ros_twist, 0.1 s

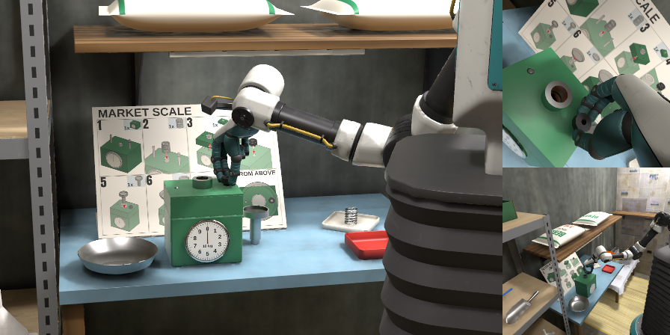R 517 -423 167, -1 0 -100, 70 -71 -1, 18, tips 16 31 124, 23 65 125, 5 64 124, -10 40 59, -21 40 54. Base. Camera 62 1148 620, 24 -94 -26, -97 -25 1

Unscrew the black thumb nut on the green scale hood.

twist: {linear: {x: -0.004, y: -0.004, z: 0.000}, angular: {x: 0.01, y: 0.00, z: 1.96}}
gripper: {position: 0.003}
thumb: {thumb_x: 0.000, thumb_y: 0.000, thumb_z: 0.000}
index: {index_x: 0.000, index_y: 0.000, index_z: 0.000}
middle: {middle_x: 0.000, middle_y: 0.000, middle_z: 0.000}
ring: {ring_x: 0.000, ring_y: 0.000, ring_z: 0.000}
little: {little_x: 0.000, little_y: 0.000, little_z: 0.000}
cmd_vel: {linear: {x: 0.000, y: 0.000}, angular: {z: 0.00}}
